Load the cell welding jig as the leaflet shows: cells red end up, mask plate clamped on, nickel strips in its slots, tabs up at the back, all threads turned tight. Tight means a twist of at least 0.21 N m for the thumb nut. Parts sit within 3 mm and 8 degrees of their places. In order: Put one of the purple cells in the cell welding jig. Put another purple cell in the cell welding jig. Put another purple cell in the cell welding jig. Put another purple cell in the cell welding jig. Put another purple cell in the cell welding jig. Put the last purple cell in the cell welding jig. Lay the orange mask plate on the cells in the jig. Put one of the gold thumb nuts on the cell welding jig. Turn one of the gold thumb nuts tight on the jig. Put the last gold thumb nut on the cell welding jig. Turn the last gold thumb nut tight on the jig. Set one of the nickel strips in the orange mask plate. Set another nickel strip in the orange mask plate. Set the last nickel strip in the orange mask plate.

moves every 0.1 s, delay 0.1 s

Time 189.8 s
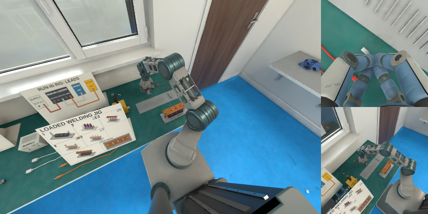C558 R477676402500600501404500473000t500492658i511500659m500509658r488500659e518575352 E477557

R536468480500522500500
R543474476500526500500
R546481474499529500500
R547489472499530500500
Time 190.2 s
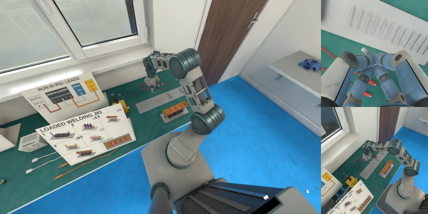C557 R492664394500600501400500506000t500492658i511500659m500509658r488500659e532564340 E477557

R549495472499531500500
R550499472499531500500
R550500472499531500500
R549500472499531499500
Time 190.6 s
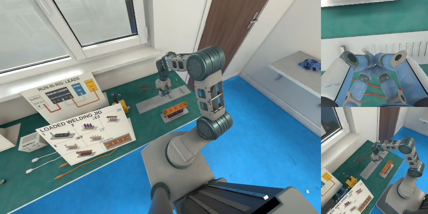C558 R513662382499600501413499549000t500492658i511500659m500509658r488500659e546556328 E477557

R548500472499531499500e526492472
R547500473499530500500e526494471
R543501475499527500500
R530505483499519500500
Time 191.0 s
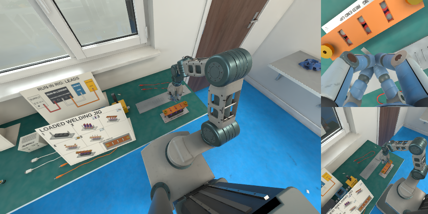C557 R533661370500600501444499583000t500492658i511500659m500509658r488500659e557552315 E477557

R516509491499510500500
R506507497
hold
hold
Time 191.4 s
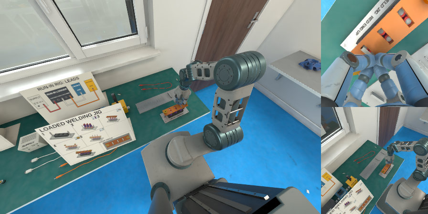C557 R539664366500600500455500589000t500492658i511500659m500509658r488500659e558552314 E477557

hold
R500503500t500504498i490501495m500492496r511501495
R500505500t500507496i486501492m500488493r515501492
R500506500i485501492r515501492
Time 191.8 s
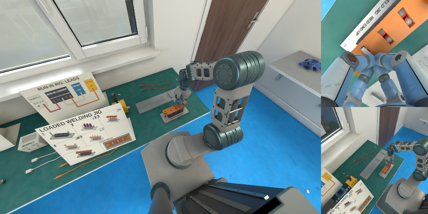C557 R539665366500600500455500589000t500492658i511500659m500507657r489500659e558552315 E477557

R500505500i485501492r514501492
R500505500i486501492r514501492
R500504499i486501492r514501492
Ri486501492r514501492
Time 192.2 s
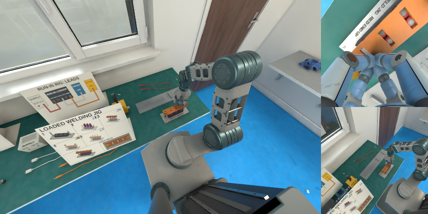C558 R539667366500600500455500589000t500492657i511500658m500507657r489500658e558553316 E477557

Rt500505498i489501495m500492496r511501495
R500500500t500502499i496500498m500497498r504500498
Rt500499500i501500500m500501500r499500500
Rt500497500i503500500m500503500r497500500
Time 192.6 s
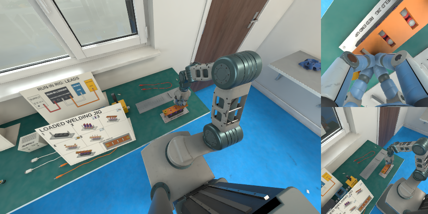C557 R539667366500600500455500589000t500491658i512500659m500508658r488500659e558553316 E477557

Rt500495500i505500500m500505500r495500500
Rt500490500i509500499m500510500r491500499
Rt500492500i507500499m500508500r493500499
Ri503500499r497500499
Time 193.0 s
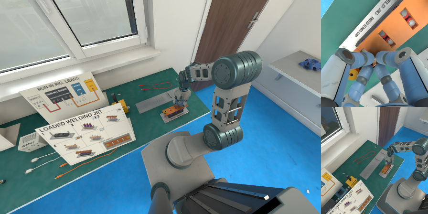C557 R539667366500600500455500589015t500482658i519500658m500517657r481500658e558553316 E477557

Rt500499500r501500500
Ri499500500
R500499500r501500500
R500490501
R501482504500502500500
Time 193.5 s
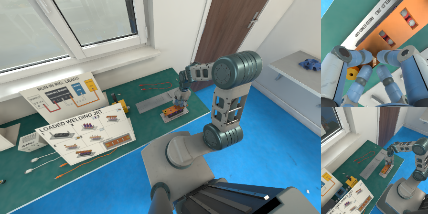C558 R539665366500600500455500589018t500481658i519500658m500518657r481500658e558552315 E477557

R502485519500510500500
R504492537500519500500
R505498550500526499500
R506500554501529499500
